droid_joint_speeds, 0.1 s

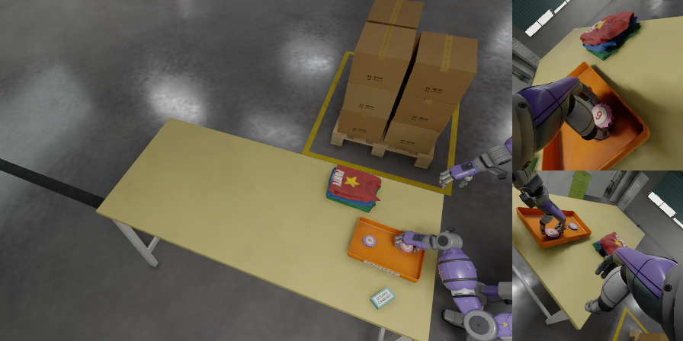R joints 100 93 -77 130 76 -52 21, 421 -307 173, 0 0 -100, 94 34 0, 59, tips 15 10 125, 21 84 125, 4 84 126, -13 84 122. L joints 75 18 -67 97 21 -79 55, 534 -25 29, 0 0 -100, -98 21 0, 51, tips 15 -14 125, 21 -81 126, 4 -80 126, -12 -75 122. Torso joints 420. Base. Camera 853 757 1432, 27 -53 -80, -92 -38 -5

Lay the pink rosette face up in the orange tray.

[0.00, 0.00, 0.00, 0.00, 0.00, 0.00, 0.00, 0.38, 0.000, 0.000, 0.000, 0.000, 0.000, 0.000, 0.000, 0.000, 0.000, 0.000, 0.000, 0.000, -0.04, -0.01, -0.02, -0.05, -0.04, 0.06, 0.00, 0.49, 0.000, 0.000, 0.000, 0.000, 0.000, 0.000, 0.000, 0.000, 0.000, 0.000, 0.000, 0.000, 0.000, 0.000, 0.000, 0.00]
